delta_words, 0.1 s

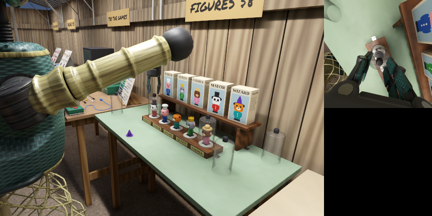R -43 303 1241, 0 100 -1, 100 0 -7, 40. Base. Camera 505, 1 32 95, 100 -2 0

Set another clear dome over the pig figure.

R left 28 up 21 away 15 cw 2 B500500500
